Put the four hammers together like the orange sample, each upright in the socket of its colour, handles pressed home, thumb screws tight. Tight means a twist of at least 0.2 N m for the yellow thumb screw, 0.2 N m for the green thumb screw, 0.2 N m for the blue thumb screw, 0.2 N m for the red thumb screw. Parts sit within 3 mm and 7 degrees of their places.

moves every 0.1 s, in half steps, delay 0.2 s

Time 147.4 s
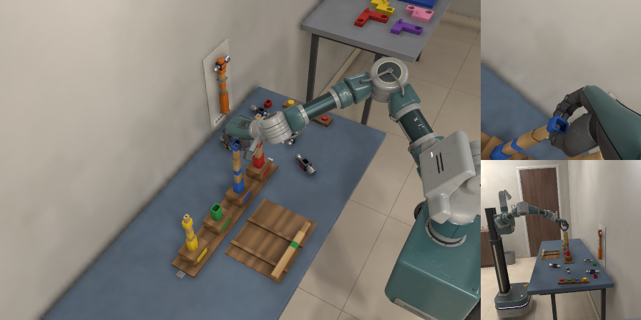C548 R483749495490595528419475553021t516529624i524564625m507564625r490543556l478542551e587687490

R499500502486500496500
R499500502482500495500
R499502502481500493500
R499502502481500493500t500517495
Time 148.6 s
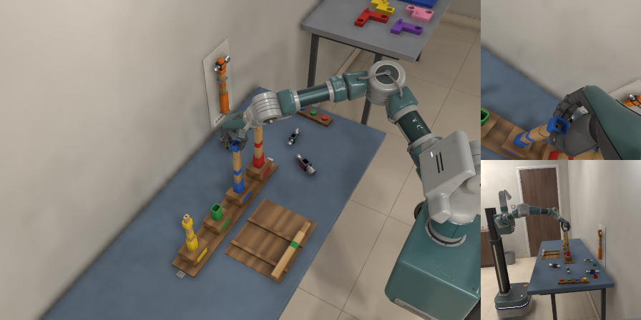C548 R483752496500600501417499556021t515529624i524564625m507564625r490543556l478542551e586690491

R501510498
R501510498
R499510496
R499510496e495498497
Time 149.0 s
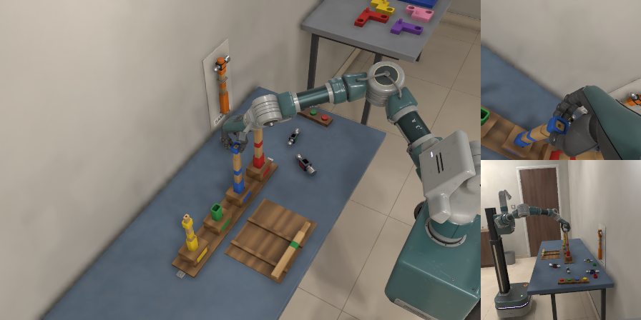C548 R483754497500600501417499556021t515529624i524564625m507564625r490543556l478542551e586691491

R501510498e496502499
R501508498e498504501
R501510498
R501510498
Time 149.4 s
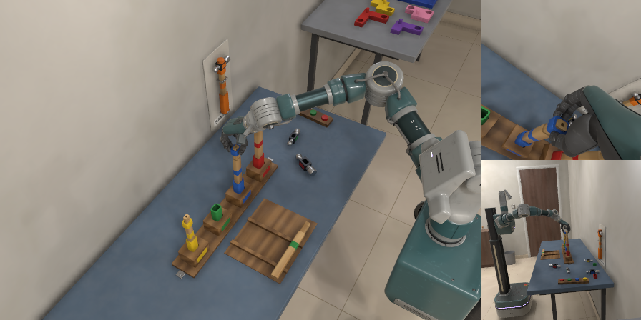C548 R483757497500600501417499556021t515529624i524564625m507564625r490543556l478542551e585691491

R501510498
R501508498
R499508496
R499508496
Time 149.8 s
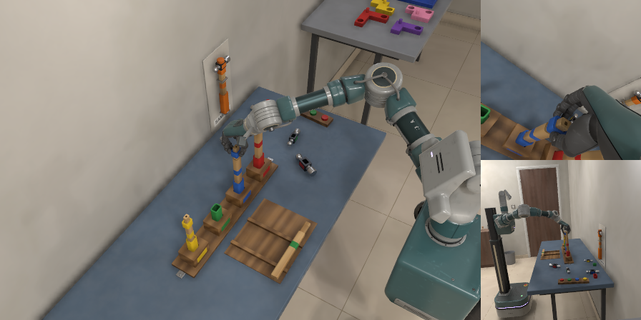C548 R483759497500600501417499556021t515529624i524564625m507564625r490543556l478542551e585692491

R501510498
R501510498t502517495m500491496
R501510498
R501510498
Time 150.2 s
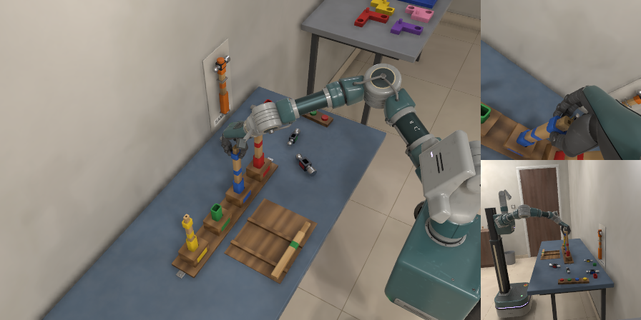C548 R483761497500600501417499556021t515529624i524564625m507564625r490543556l478542551e585693491

R501508498
R501510498
R499500498
hold
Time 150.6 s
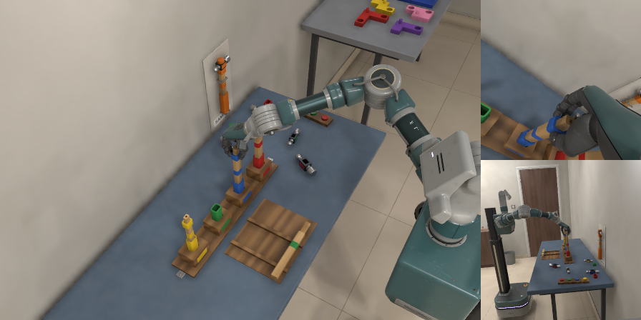C548 R483762496500600501417499556021t515528624i524563625m507564625r490543556l478542551e584694491

hold
hold
hold
R501500498
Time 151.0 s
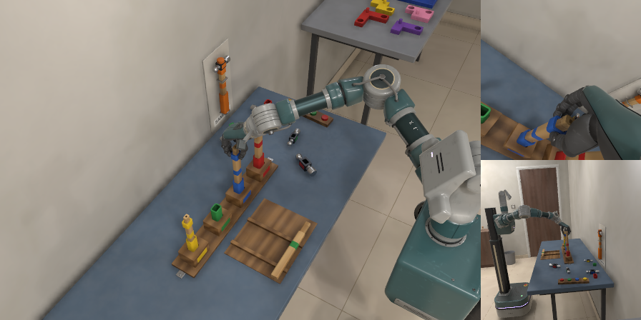C548 R483762497500600501417499556021t515528624i524563625m507564625r490543556l478542551e584694491

Rt501510498i499495499m499496499
Rt500501500i500499500m500499500
Rt500499500i500501500m500501500
Rt500499500i500502500m500501500
Rt500499500i500502500m500502500
Rt500498500i500503500m500503500
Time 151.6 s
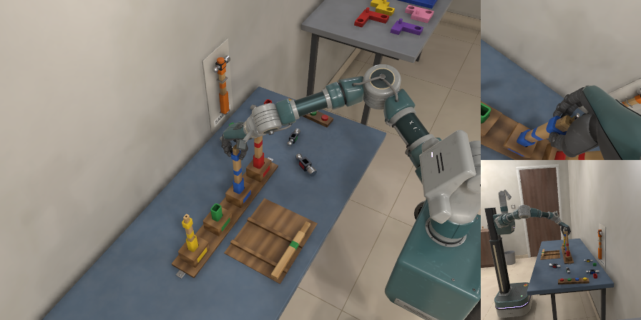C548 R483762497500600501417499556024t515526624i524565625m507565625r490543556l478542551e584694491

Rt500493500i500507500m500507500r500498502l500499501
Rt500494500i500507500r500498506l500499503
Rt500496500r500500505l500499503
Rm499502500r500500503l501498506
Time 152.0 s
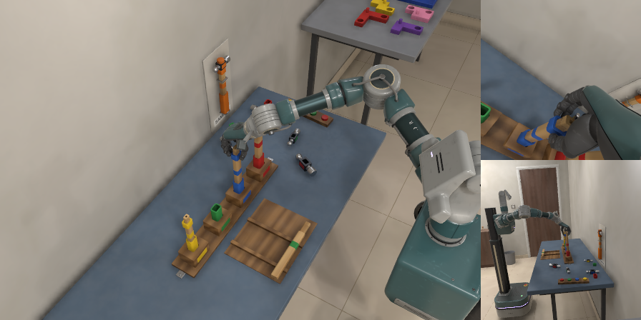C548 R483762497500600501417499556033t515522624i524570625m507570625r490541557l478541552e584694491

Rr500500502
Rr500500502l500500503
R501492498r500500502l500500502
R501480496r500500502
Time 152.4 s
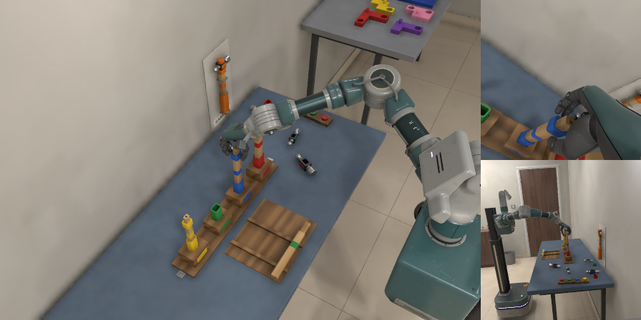C548 R483762497500600501417499556039t515520624i524573625m506573625r490541563l479539558e584694491

R501464496r500500502
R501444496500502500500r500500502l501500501
R509430495500514500500t500502500i500499500m500499500r500499502
R525428491500538500500t500508499i499496499m500497499r500499500l500500499
